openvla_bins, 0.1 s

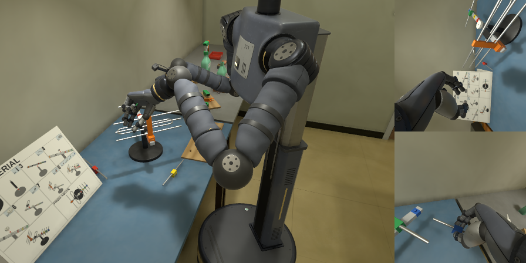R -201 -177 1404, -29 87 41, -47 -50 73, 11, tips 15 33 124, 23 59 125, 6 59 125, -10 41 57, -21 41 52. L -208 -19 885, -50 87 3, 65 40 -65, 27, tips 15 -25 124, 24 -68 125, 6 -68 125, -10 -40 66, -22 -39 60. Camera 792, 0 -84 -55

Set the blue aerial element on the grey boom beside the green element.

115 124 118 129 131 131 0 128 128 128 128 128 128 128 128 128 128 128 128 128 128 128 128 123 138 126 126 126 74 128 128 128 128 128 128 128 128 128 128 128 128 128 128 128
